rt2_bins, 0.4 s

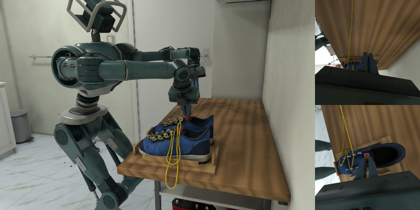R 527 -107 139, -1 47 -88, 100 1 -1, 8. L 479 203 162, 20 -39 -90, 98 0 21, 4. Base. Camera 803 -1015 435, -39 88 -27, 92 40 -3

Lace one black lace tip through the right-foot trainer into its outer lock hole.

0 128 128 128 128 128 128 234 128 194 135 123 128 128 254 128 128 128
